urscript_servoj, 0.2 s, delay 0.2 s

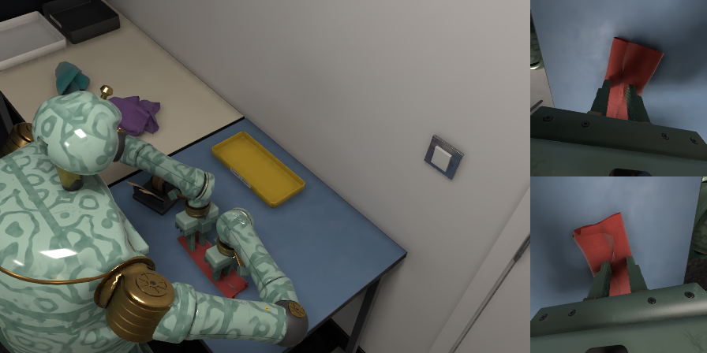R joints 68 30 -85 111 102 -104 22, 369 -78 34, -14 8 -99, -99 0 14, 26. L joints 59 24 -75 107 101 -113 26, 372 42 34, -14 -12 -98, 99 1 -14, 26. Torso joints 288. Base. Camera -96 -734 1282, 46 51 -73, 78 -63 5
servoj([1.1783, 0.5268, -1.4819, 1.9321, 1.7778, -1.8103, 0.3784]) # right
rq_move(195) # right
servoj([1.0273, 0.4109, -1.3040, 1.8741, 1.7548, -1.9765, 0.4474]) # left
rq_move(195) # left
set_torso([0.288])
set_base([0.000, 0.000, 0.0000])

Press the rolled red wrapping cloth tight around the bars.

servoj([1.1739, 0.5253, -1.4821, 1.9250, 1.7736, -1.8069, 0.3712]) # right
servoj([1.0569, 0.4187, -1.3075, 1.8984, 1.7934, -1.9903, 0.4766]) # left
set_base([0.000, 0.000, 0.0001])
